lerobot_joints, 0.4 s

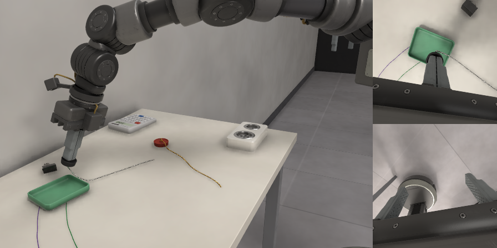R joints 115 42 -115 86 -84 19 131, 565 -385 189, 0 0 -100, 0 -100 0, 110. L joints -26 103 -11 55 -48 16 97, 313 905 94, 13 32 -94, 47 -85 -23, 0. Torso joints 685. Base. Camera -415 1050 421, 80 -49 -35, -53 -85 -1
{"right_j1.pos": 114.9, "right_j2.pos": 41.6, "right_j3.pos": -114.9, "right_j4.pos": 85.8, "right_j5.pos": -83.6, "right_j6.pos": 18.8, "right_j7.pos": 131.2, "right_grip.pos": 100, "left_j1.pos": -25.7, "left_j2.pos": 102.6, "left_j3.pos": -11.5, "left_j4.pos": 54.9, "left_j5.pos": -48.2, "left_j6.pos": 15.8, "left_j7.pos": 97.3, "left_grip.pos": 0, "t1.pos": 684.9, "forward.pos": 0.0, "left.pos": 0.0, "turn_left.pos": 0.0}

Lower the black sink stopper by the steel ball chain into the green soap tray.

{"right_j1.pos": 115.0, "right_j2.pos": 41.6, "right_j3.pos": -114.9, "right_j4.pos": 85.7, "right_j5.pos": -83.8, "right_j6.pos": 18.9, "right_j7.pos": 131.1, "right_grip.pos": 100, "left_j1.pos": -47.2, "left_j2.pos": 103.4, "left_j3.pos": -5.3, "left_j4.pos": 48.9, "left_j5.pos": -34.2, "left_j6.pos": 21.5, "left_j7.pos": 107.3, "left_grip.pos": 0, "t1.pos": 683.4, "forward.pos": 0.0, "left.pos": 0.0, "turn_left.pos": 0.0}
